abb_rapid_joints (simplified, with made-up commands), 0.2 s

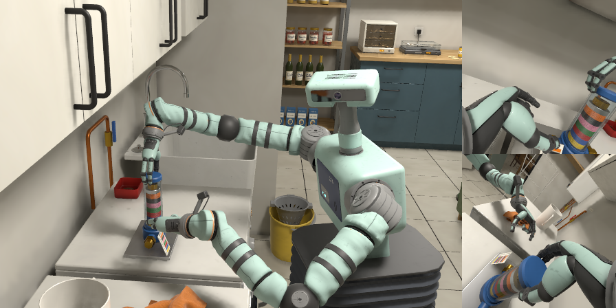R joints 95 46 -49 62 130 -96 -3, 636 -122 221, 0 0 -100, 37 93 0, 54, tips 13 5 104, 20 72 105, 5 71 106. L joints 54 36 -29 102 58 -53 102, 614 21 148, 14 -90 -40, -99 -15 0, 41, tips 13 -3 104, 12 -76 105, 5 -37 62. Torso joints 195. Base. Camera 641 1286 832, -16 -92 -36, -99 16 2
T_ROB_R: MoveAbsJ [95.1,46.5,-49.4,61.7,130.4,-96.0,-2.9], v10, fine, tool0;
T_ROB_R: g_MoveTo 54.2;
T_ROB_R: Set_thumb [13.1,5.1,104.4];
T_ROB_R: Set_index [20.2,72.4,105.4];
T_ROB_R: Set_middle [5.3,71.4,105.5];
T_ROB_L: MoveAbsJ [54.4,36.2,-29.2,102.1,57.7,-53.3,102.1], v10, fine, tool0;
T_ROB_L: g_MoveTo 40.6;
T_ROB_L: Set_thumb [12.5,-3.1,104.3];
T_ROB_L: Set_index [12.5,-75.8,105.2];
T_ROB_L: Set_middle [5.3,-36.6,62.2];
Set_torso [195.2];
Set_base [0.0,0.0,0.0];

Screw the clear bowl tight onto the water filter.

T_ROB_R: MoveAbsJ [95.2,50.4,-53.0,70.8,121.0,-87.8,13.4], v200, fine, tool0;
T_ROB_R: g_MoveTo 51.4;
T_ROB_R: Set_thumb [12.0,4.7,104.4];
T_ROB_R: Set_index [20.2,69.7,105.4];
T_ROB_R: Set_middle [5.3,69.4,105.5];
T_ROB_L: MoveAbsJ [54.3,36.2,-29.2,102.2,57.7,-53.4,102.2], v10, fine, tool0;
T_ROB_L: g_MoveTo 40.2;
T_ROB_L: Set_thumb [12.5,-3.2,104.4];
T_ROB_L: Set_index [12.6,-75.5,104.9];
T_ROB_L: Set_middle [5.3,-36.1,62.0];
Set_base [0.1,0.0,0.0];
